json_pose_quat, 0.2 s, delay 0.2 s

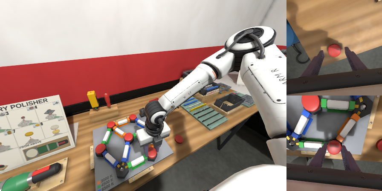R 340 -175 61, 0 0 -100, -7 -100 0, 47. L 319 722 39, 0 1 -100, -23 -97 -1, 70. Base. Head -26 34. Camera 150 -38 545, 74 -36 -56, -43 -90 0
{"right": {"position": [0.340, -0.175, 0.061], "rotation": [0.002, -0.999, 0.037, 0.000], "gripper": 0.047}, "left": {"position": [0.319, 0.722, 0.039], "rotation": [0.003, -0.993, 0.117, 0.001], "gripper": 0.070}, "base": [0.000, 0.000, 0.000], "head": [-0.449, 0.600]}

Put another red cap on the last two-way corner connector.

{"right": {"position": [0.340, -0.175, 0.058], "gripper": 0.062}, "left": {"position": [0.319, 0.723, 0.039]}}
